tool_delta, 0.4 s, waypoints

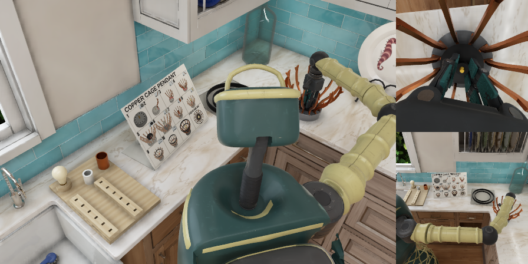R 562 1073 1442, 0 100 0, -47 0 88, 24. Base. Camera 1143, 1 66 75, 100 -1 0

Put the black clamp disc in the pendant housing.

R500499500500500500516 B500500500
